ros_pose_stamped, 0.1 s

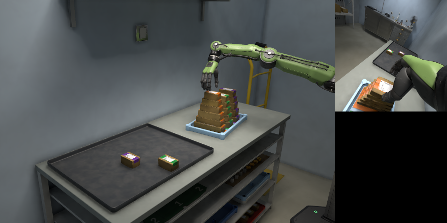R 414 -659 1022, -4 17 -98, 97 23 0, 66, tips 15 6 125, 21 87 126, 5 87 125, -13 87 122. Base. Camera 1590 395 1438, -60 -73 -34, -78 63 2
pose: {position: {x: 0.4139, y: -0.6589, z: 1.0215}, orientation: {x: -0.618, y: -0.781, z: -0.054, w: 0.069}}
gripper: {position: 0.0664}
thumb: {thumb_x: 0.0152, thumb_y: 0.0056, thumb_z: 0.1246}
index: {index_x: 0.0211, index_y: 0.0871, index_z: 0.1257}
middle: {middle_x: 0.0045, middle_y: 0.0870, middle_z: 0.1253}
ring: {ring_x: -0.0131, ring_y: 0.0873, ring_z: 0.1220}
base: {forward: 0.0000, left: 0.0000, turn_left: 0.000}

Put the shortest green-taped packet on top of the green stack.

pose: {position: {x: 0.4217, y: -0.6597, z: 1.0254}, orientation: {x: -0.667, y: -0.737, z: -0.064, w: 0.092}}
thumb: {thumb_x: 0.0149, thumb_y: 0.0060, thumb_z: 0.1245}
index: {index_x: 0.0211, index_y: 0.0867, index_z: 0.1258}
middle: {middle_x: 0.0046, middle_y: 0.0876, middle_z: 0.1253}
ring: {ring_x: -0.0123, ring_y: 0.0878, ring_z: 0.1220}
base: {forward: 0.0000, left: 0.0000, turn_left: 0.001}
